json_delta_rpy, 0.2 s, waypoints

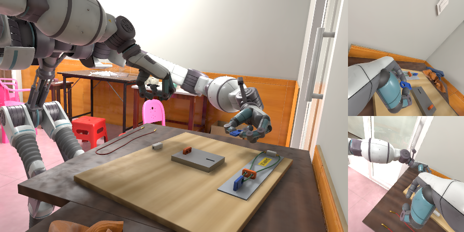R 585 100 897, -10 17 -98, 89 45 -1, 8, tips 24 38 133, 27 78 135, 8 55 93. L 896 118 846, -14 -92 -37, -99 15 0, 7, tips 24 -38 133, 27 -74 135, 9 -56 78. Base. Camera 1256 -577 1078, -63 74 -24, 75 66 6

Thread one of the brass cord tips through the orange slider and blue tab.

{"right": {"position": {"x": 0.7, "y": -1.2, "z": -3.4}, "rotation": {"roll": -3.1, "pitch": -1.8, "yaw": 0.3}, "grip": 0.06, "thumb": {"thumb_x": 0.0, "thumb_y": -0.1, "thumb_z": 0.0}, "index": {"index_x": 0.0, "index_y": 0.1, "index_z": 0.1}, "middle": {"middle_x": 0.0, "middle_y": -0.2, "middle_z": -0.5}}, "left": {"position": {"x": 0.0, "y": 0.2, "z": 1.1}, "rotation": {"roll": 0.0, "pitch": -0.1, "yaw": 0.0}, "grip": 0.00, "thumb": {"thumb_x": 0.9, "thumb_y": -5.7, "thumb_z": -2.4}, "index": {"index_x": 0.8, "index_y": 5.7, "index_z": -2.4}, "middle": {"middle_x": 0.0, "middle_y": -0.1, "middle_z": 0.0}}, "base": {"forward": 0.1, "left": 0.1, "turn_left": 0.0}}
